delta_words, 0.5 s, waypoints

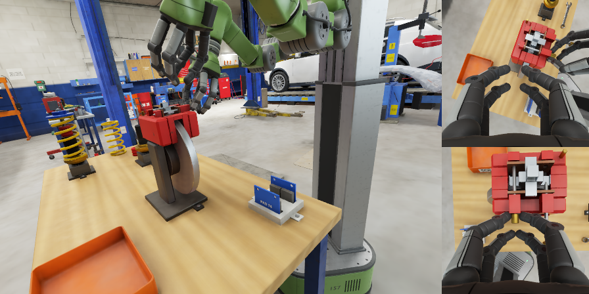R -78 70 576, -33 90 -27, -63 0 78, 12, tips 19 -14 146, 18 14 146, -18 7 147, -18 -7 147. L -88 -17 430, -44 85 30, 56 0 83, 18, tips 18 17 147, 18 -16 147, -18 -16 146, -18 16 146. Base. Camera 331, -4 32 95, 99 11 0

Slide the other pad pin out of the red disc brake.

R right 1 down 2 away 2 tipaway 0 close 12t499537477i500453465m500455461r500544461 L right 0 open 1t500500499i500500500m500500500r500500500 B500500500
